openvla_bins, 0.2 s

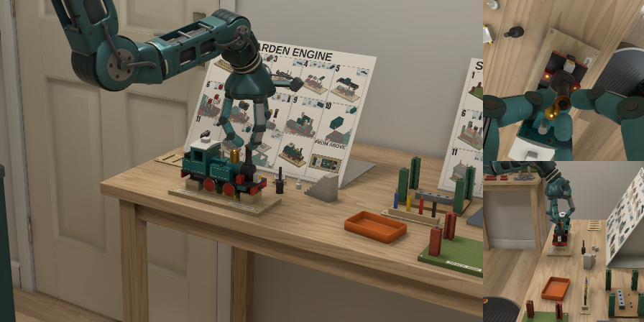R 14 -40 1603, -2 94 33, -60 25 -76, 19, tips 0 -19 151, 15 9 150, -15 9 150. Base. Camera 1433, 2 -94 -33

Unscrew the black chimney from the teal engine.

128 135 131 128 128 128 40 128 126 130 132 130 130 124 130 130 128 128 128
